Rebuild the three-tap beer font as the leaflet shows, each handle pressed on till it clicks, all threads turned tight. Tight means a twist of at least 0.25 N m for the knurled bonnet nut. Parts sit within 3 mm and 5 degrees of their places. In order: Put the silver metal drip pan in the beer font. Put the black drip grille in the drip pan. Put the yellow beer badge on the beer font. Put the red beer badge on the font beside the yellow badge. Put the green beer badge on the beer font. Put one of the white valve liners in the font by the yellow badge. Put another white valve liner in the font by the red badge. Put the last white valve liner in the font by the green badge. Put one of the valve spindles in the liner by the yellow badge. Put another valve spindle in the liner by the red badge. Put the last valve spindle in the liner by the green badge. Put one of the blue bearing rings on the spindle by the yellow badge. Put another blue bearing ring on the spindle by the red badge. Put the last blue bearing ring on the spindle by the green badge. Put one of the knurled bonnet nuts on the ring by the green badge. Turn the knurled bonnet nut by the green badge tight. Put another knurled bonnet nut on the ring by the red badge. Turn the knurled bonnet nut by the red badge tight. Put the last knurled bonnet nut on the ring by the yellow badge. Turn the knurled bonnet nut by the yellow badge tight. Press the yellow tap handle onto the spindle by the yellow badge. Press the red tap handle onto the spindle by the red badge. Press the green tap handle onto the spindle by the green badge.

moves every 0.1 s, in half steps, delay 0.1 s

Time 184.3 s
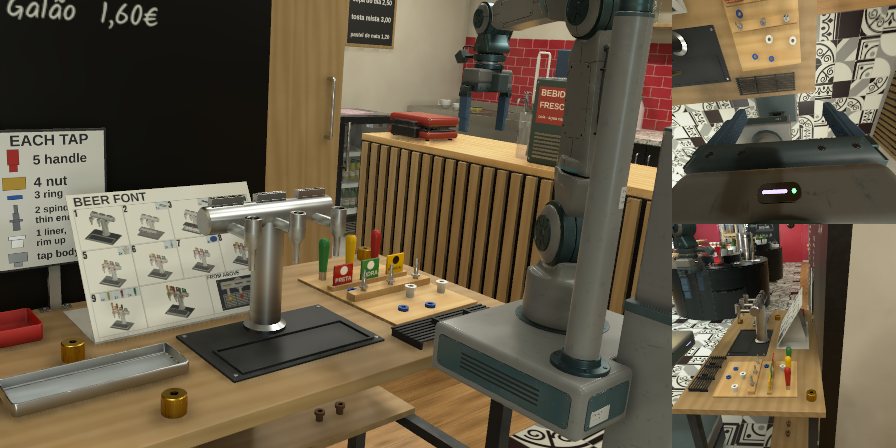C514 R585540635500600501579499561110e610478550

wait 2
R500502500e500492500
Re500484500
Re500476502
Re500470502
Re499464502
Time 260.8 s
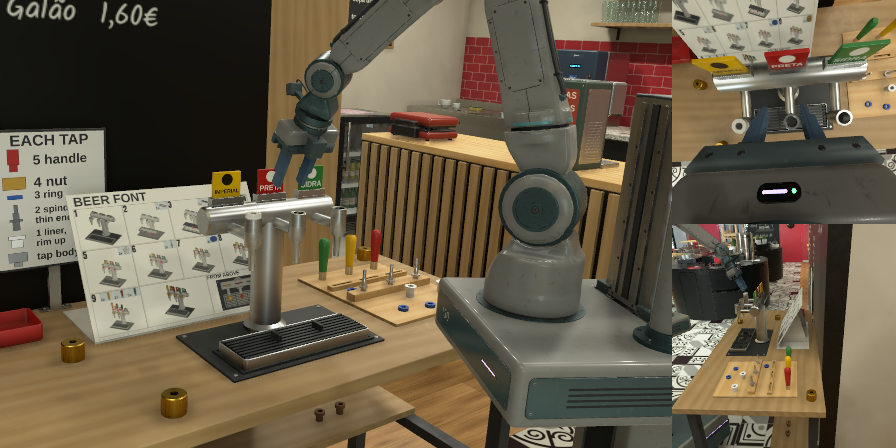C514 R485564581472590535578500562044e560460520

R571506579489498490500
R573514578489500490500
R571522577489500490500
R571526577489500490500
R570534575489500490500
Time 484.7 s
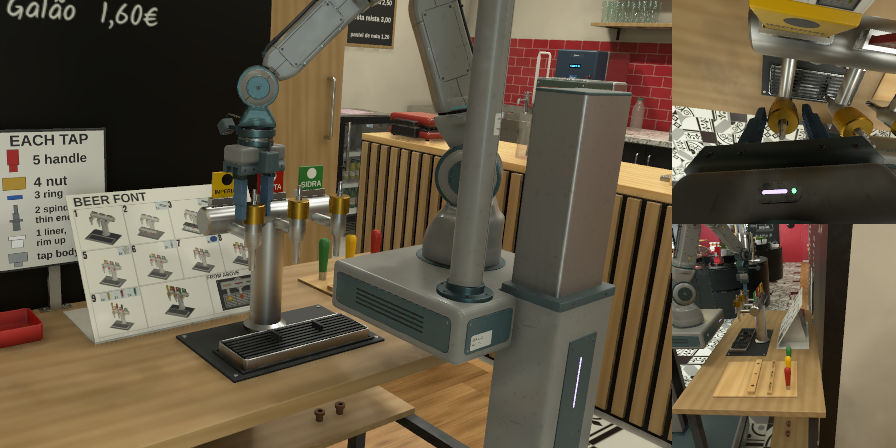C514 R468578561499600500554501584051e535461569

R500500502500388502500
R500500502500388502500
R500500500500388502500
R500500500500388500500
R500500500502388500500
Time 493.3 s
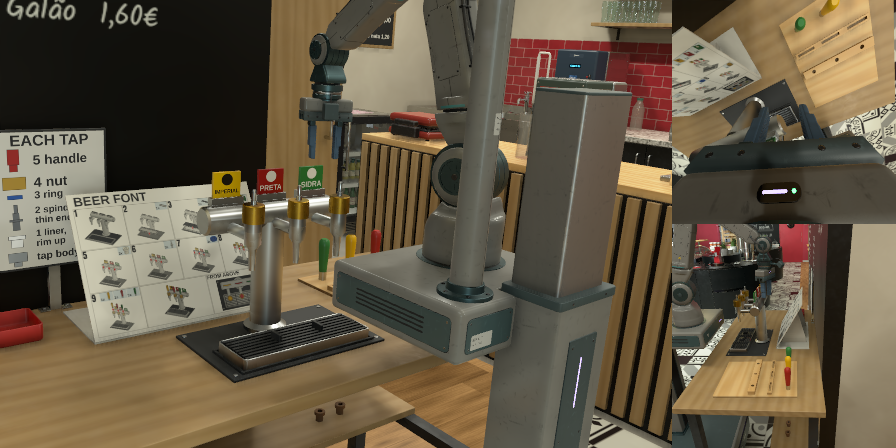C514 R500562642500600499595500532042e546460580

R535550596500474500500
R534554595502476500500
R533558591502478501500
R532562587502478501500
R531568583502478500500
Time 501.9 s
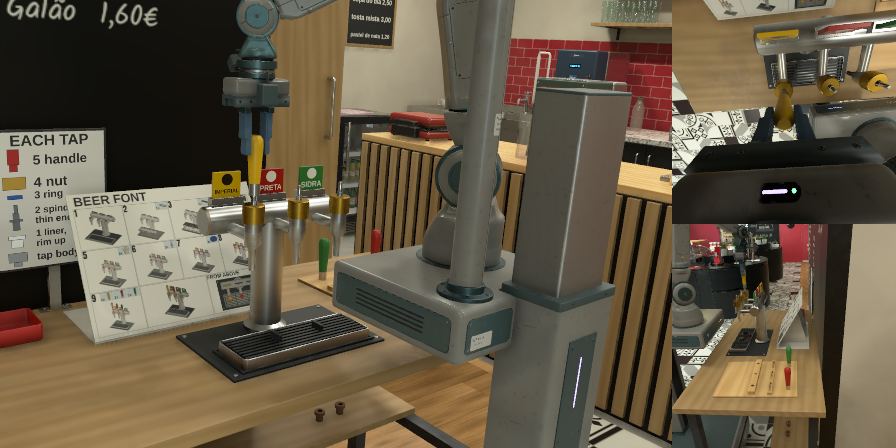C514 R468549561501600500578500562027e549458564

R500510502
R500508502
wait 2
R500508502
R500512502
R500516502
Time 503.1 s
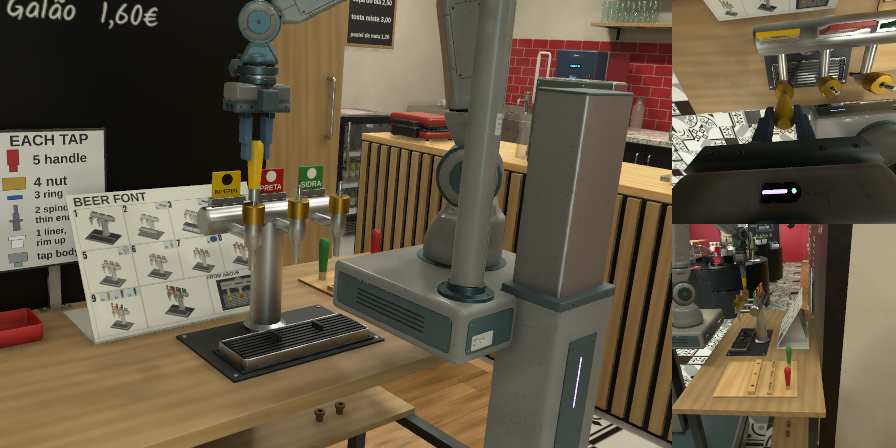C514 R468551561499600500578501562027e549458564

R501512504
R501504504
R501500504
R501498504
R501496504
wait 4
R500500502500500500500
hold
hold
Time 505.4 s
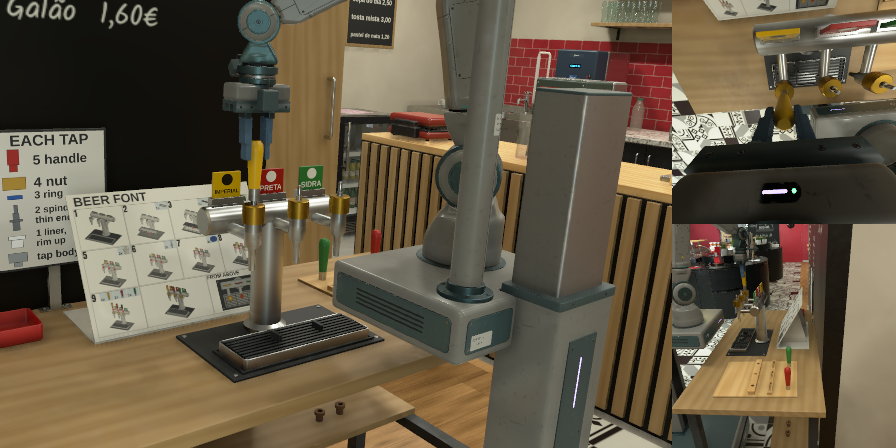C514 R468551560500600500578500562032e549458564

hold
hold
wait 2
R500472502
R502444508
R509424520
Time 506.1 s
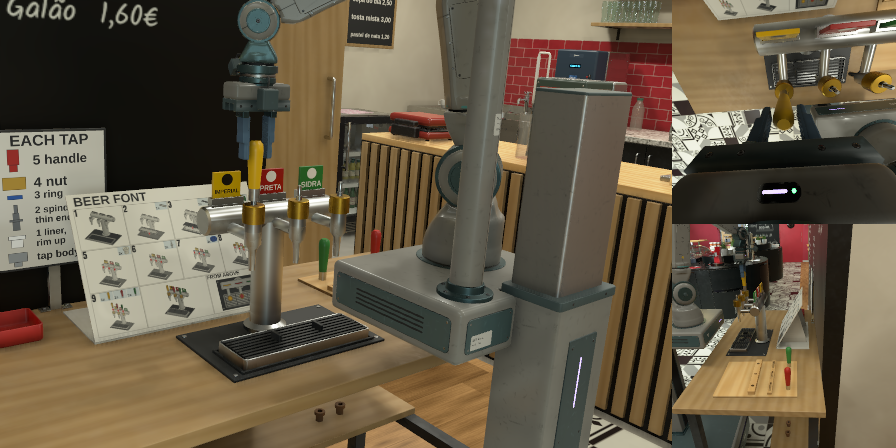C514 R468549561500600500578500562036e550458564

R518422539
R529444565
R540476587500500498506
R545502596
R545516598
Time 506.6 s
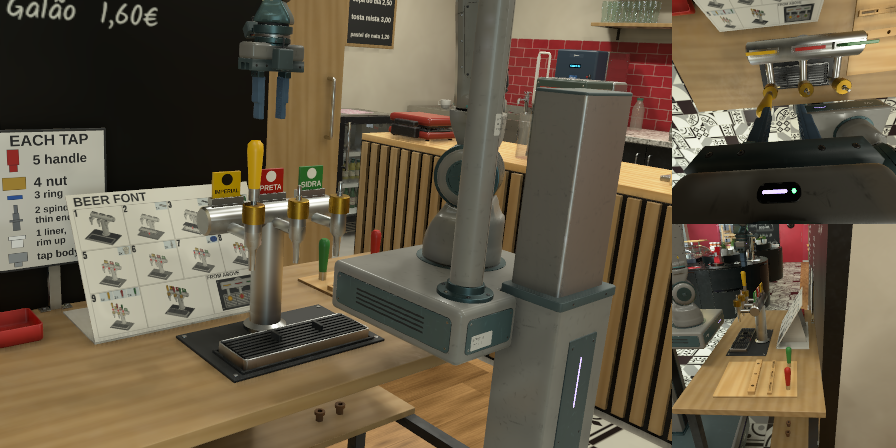C514 R474533574500600500578500562040e560456563

R543524596
R543528596
R542532595
R542536595
R542538593
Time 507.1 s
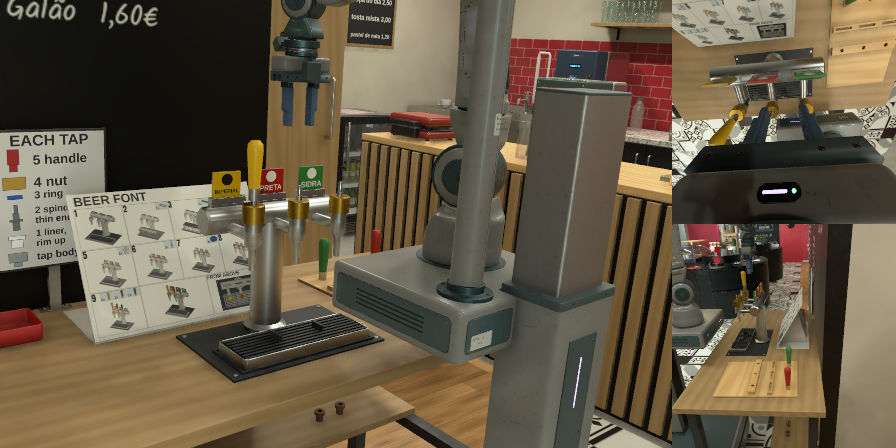C514 R487540599500600499578500562042e563456564

R542538593
R541540591
R541542591
R541544591
R541546591
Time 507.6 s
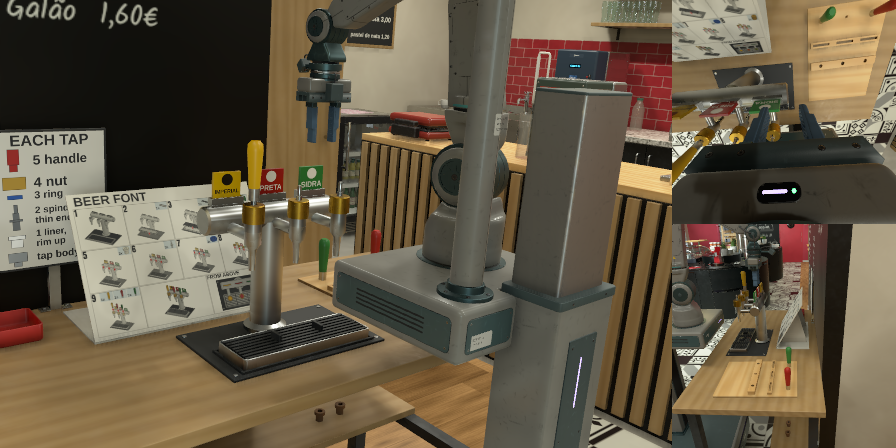C514 R498551624500600499578500562042e557457570

R541548589500500502500
R539548589
R539548589
R540550587
R540550587
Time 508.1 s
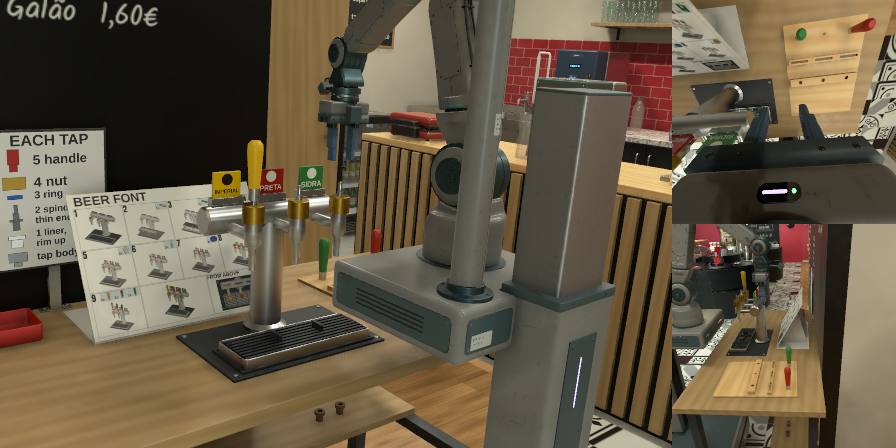C514 R510563648500600499578501562042e548460583

R540552585
R538554585
R538556585
R540556585
R537556583
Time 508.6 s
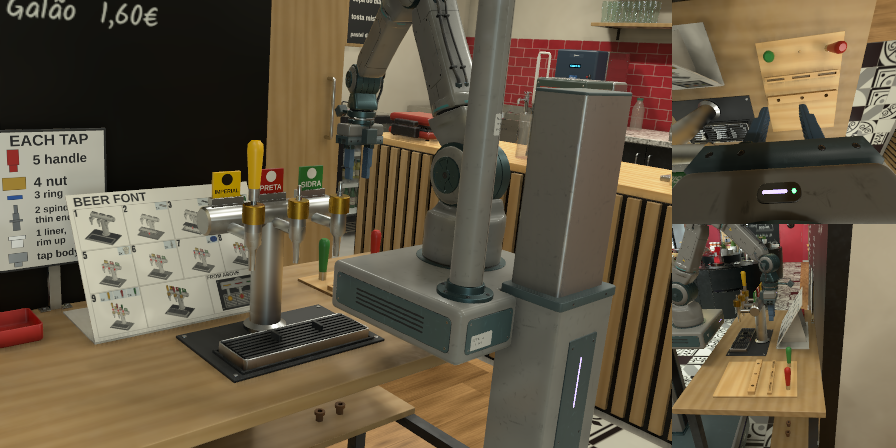C514 R521578671500600499578500562042e541468603

R537558581
R536562579
R536564579
R536566576
R532568568
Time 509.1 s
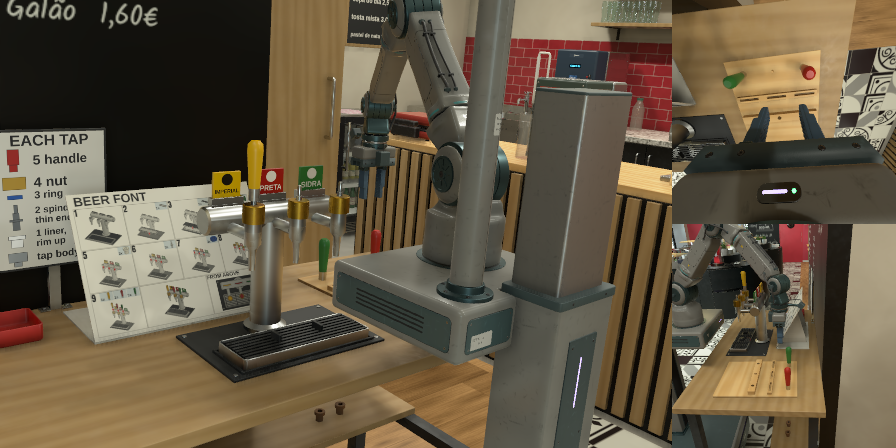C514 R532594693500600499578500562042e540482624

R525566558
R516556539502500501500
R509540520
R504520507
hold
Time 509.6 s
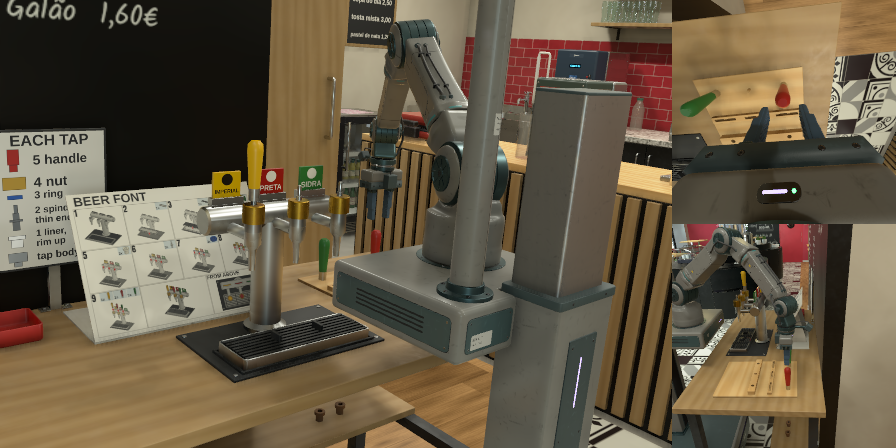C514 R538610706500600500578500562042e542496637

hold
hold
hold
R497522497e489512505
R497544495
R497554495500502498500
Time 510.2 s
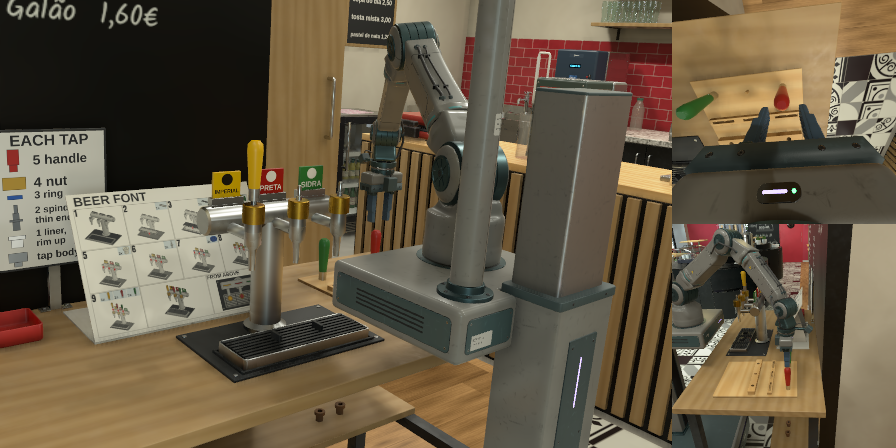C514 R538612706500600500578500562042e542497638

R498550499
R500546498
R500538500
R500522500
hold
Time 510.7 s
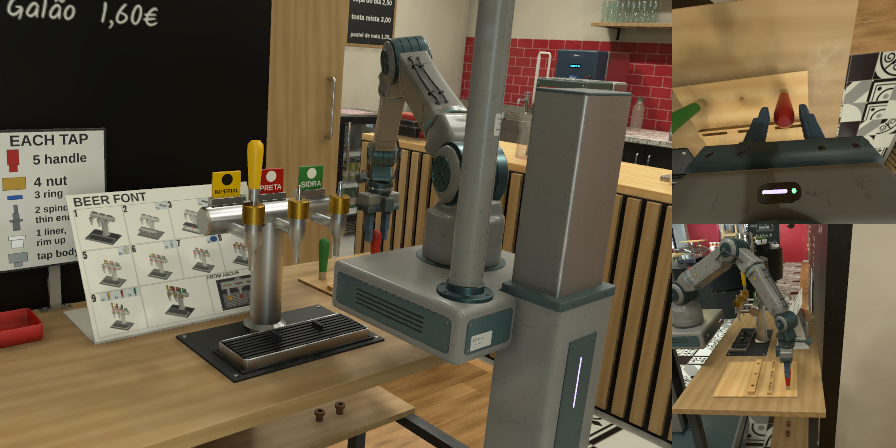C514 R537625705501600500579499562042e540505642

hold
R500498500500500500460
R500500500500500500460
R500500500500500500472
hold
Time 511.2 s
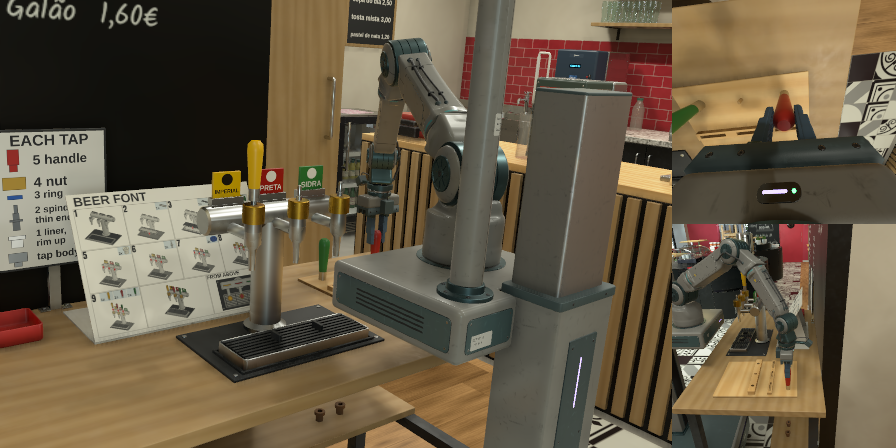C514 R537626705501600500579499562027e540505642

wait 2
R500472500
R499444496
R494420475
R488414452
R482412436
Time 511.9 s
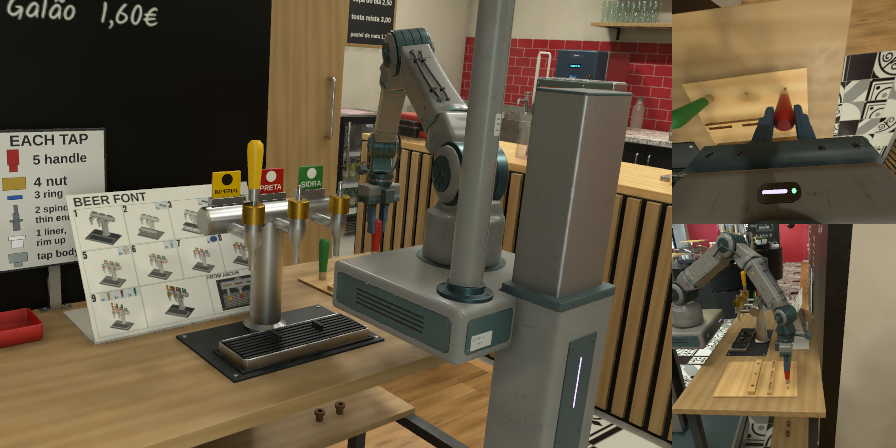C514 R536616703501600500579500562027e540498638

R480418427
R478424419
R477428415
R477430415
R475432416
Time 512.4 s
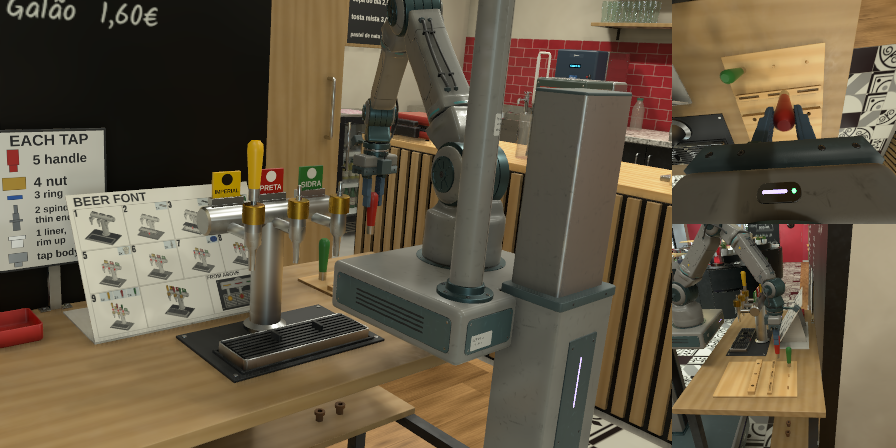C514 R531594683500600501579499562027e540478618

R474434414
R474434412
R475436409
R475438409
R473438410
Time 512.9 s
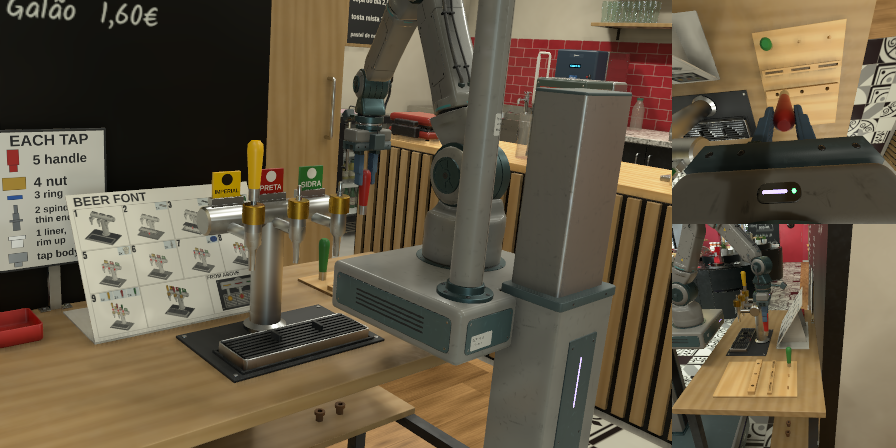C514 R523577660500600500579500562027e545464594

R471438410
R471440410
R471442408
R471444408
R470444406
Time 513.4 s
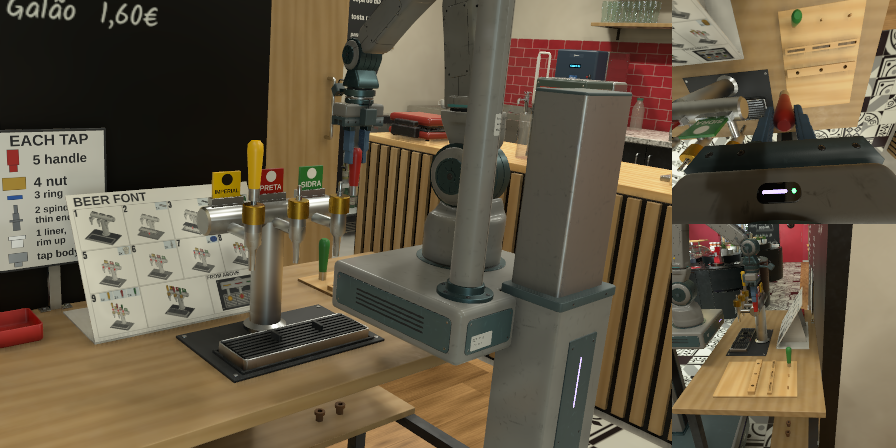C514 R516561636500600500579500562027e558457573

R468446407
R468448405
R467450403
R465452404
R463454404
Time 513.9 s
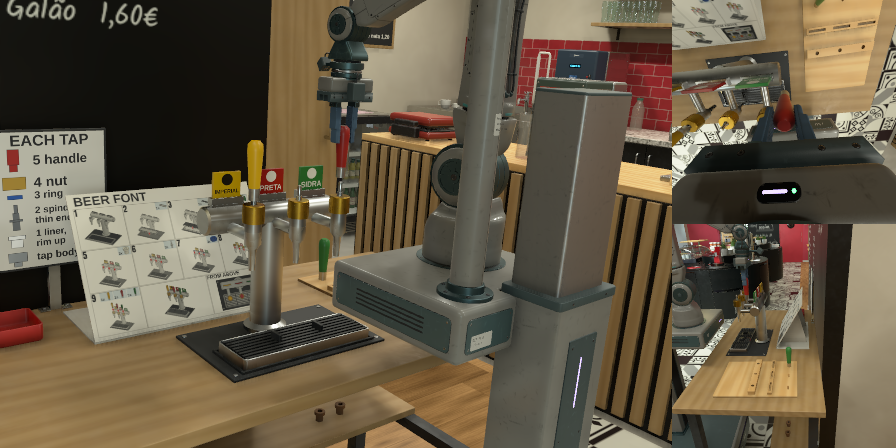C514 R507547611500600500579500562027e571457559

R461458403
R457464402
R455474402
R449500414
R450522432
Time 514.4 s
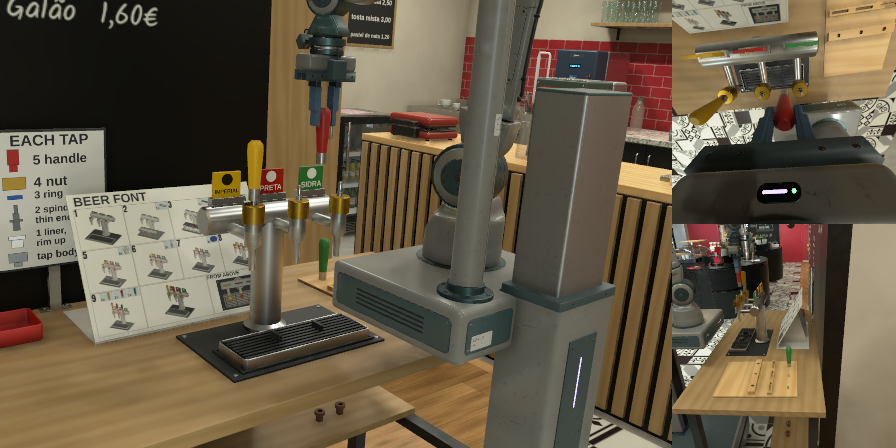C514 R496537585500600500579500561027e576457555

R462536464
R477536491498500500500
R490522502
hold
hold
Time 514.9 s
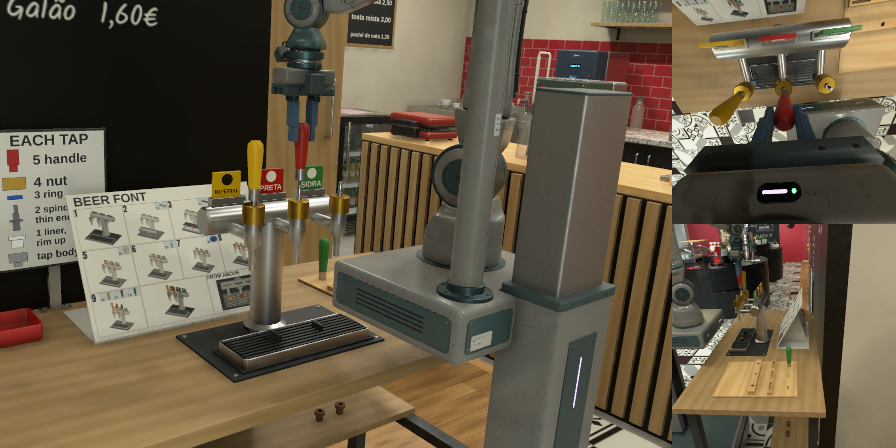C514 R488544577500600499579500562027e569457558

hold
hold
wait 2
R500502500
R500506500
R501510498
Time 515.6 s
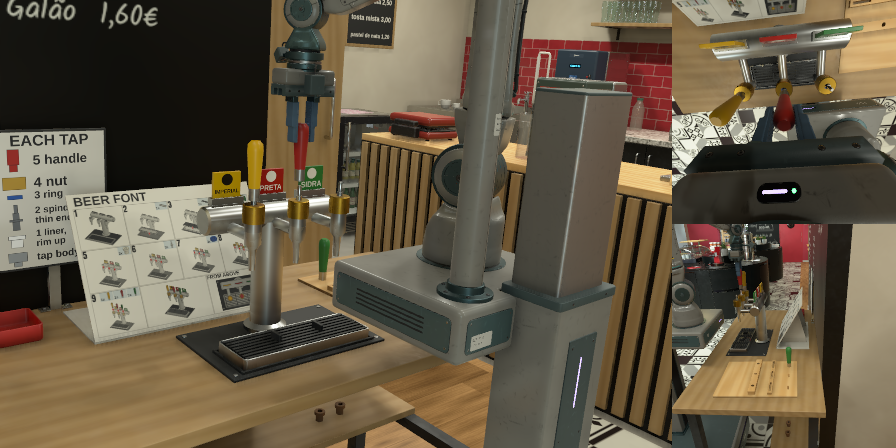C514 R488544577500600499579500562027e569457558

R501512498
R501512498
R502510500
R502510500
R500510500
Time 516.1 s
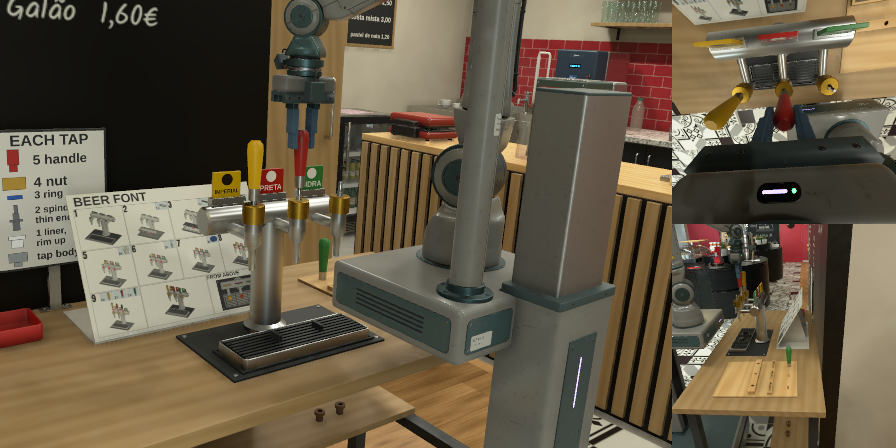C514 R488547576500600500579500562027e568457558

R500512500
R500512500
R500510500
R500510500
hold
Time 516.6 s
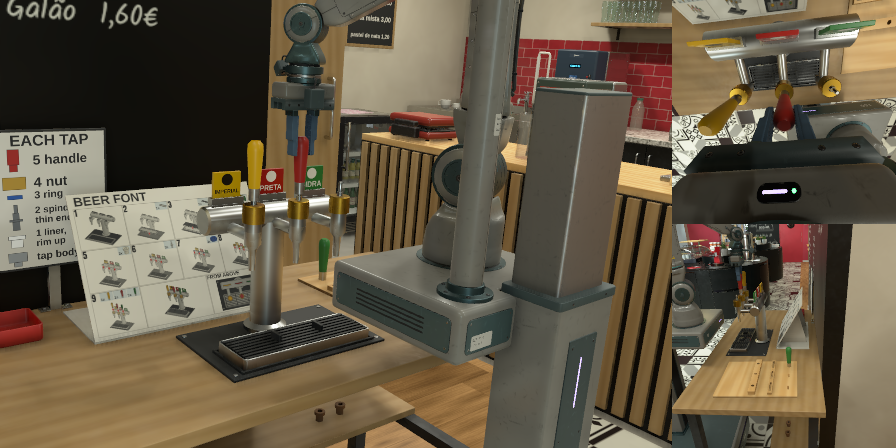C514 R488550576500600500579500562027e567457559

R502502500
R500500500
hold
hold
hold
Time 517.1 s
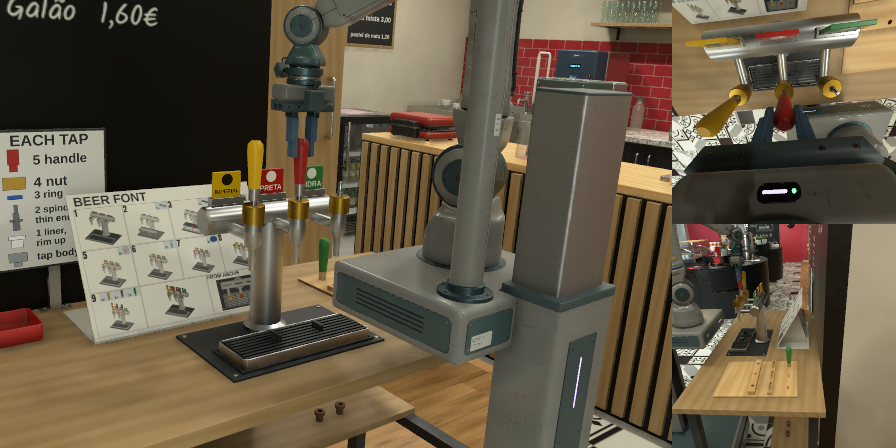C514 R488551576500600499579500562027e566456559

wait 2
R500506500
R500510500
R500514500
R500518500
R500520500
R500522500
hold
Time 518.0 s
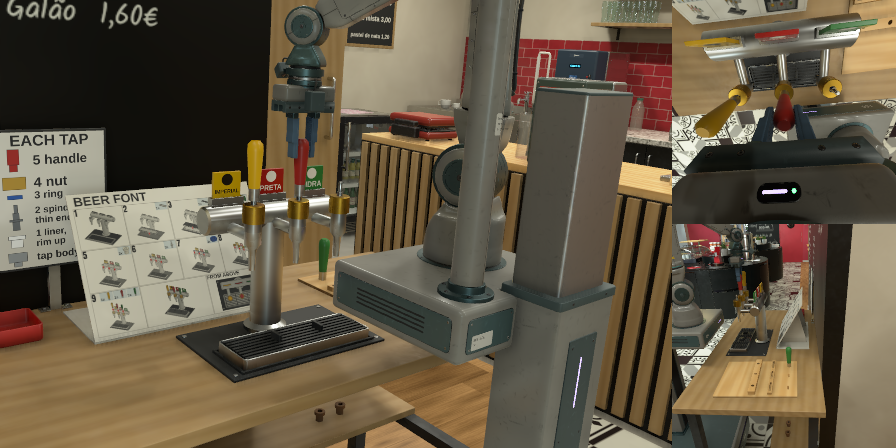C514 R488551576499600500579501562027e566456559

R500520500
R500512500
R500504500
R500500500
R500498500
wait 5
R500498500500498500510
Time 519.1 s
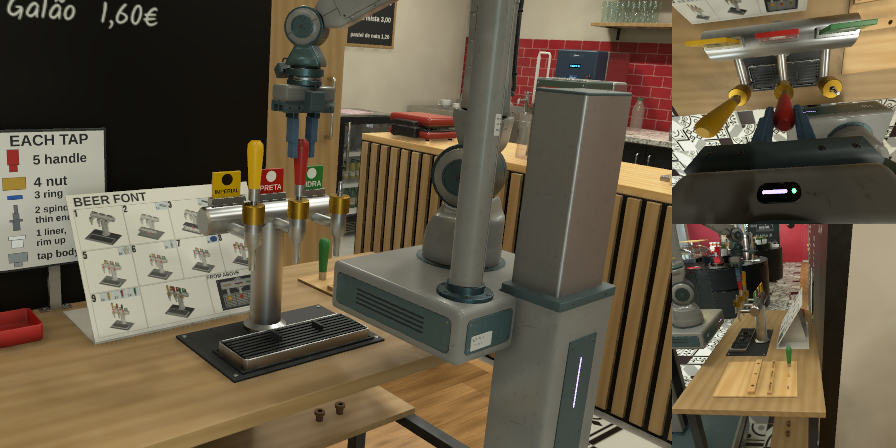C514 R488551576500600500579501562027e567457559

R500498500500498500509
R500498500
hold
hold
hold
R500476500
